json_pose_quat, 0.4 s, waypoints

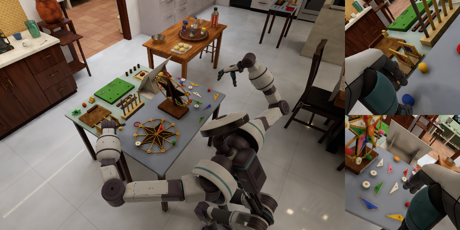R 443 -626 1089, 0 0 -100, 100 0 0, 119, tips 21 -14 152, 30 130 154, 6 130 155. L 925 199 870, 2 -1 -100, -92 38 -2, 42, tips 22 -27 153, 34 -89 154, 9 -89 154. Base. Camera -61 690 2085, 44 -54 -71, -79 -62 -2
{"right": {"position": [0.443, -0.626, 1.089], "rotation": [0.000, 0.707, 0.707, 0.000], "gripper": 0.119, "thumb": [0.021, -0.014, 0.152], "index": [0.030, 0.130, 0.154], "middle": [0.006, 0.130, 0.155]}, "left": {"position": [0.925, 0.199, 0.870], "rotation": [0.005, -0.555, 0.832, -0.011], "gripper": 0.042, "thumb": [0.022, -0.027, 0.153], "index": [0.034, -0.089, 0.154], "middle": [0.009, -0.089, 0.154]}, "base": [0.000, 0.000, 0.000]}

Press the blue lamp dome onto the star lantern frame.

{"right": {"position": [0.442, -0.626, 1.090]}, "left": {"position": [0.937, 0.204, 0.861], "rotation": [0.009, -0.561, 0.828, -0.019], "index": [0.034, -0.089, 0.155], "middle": [0.009, -0.090, 0.153]}}
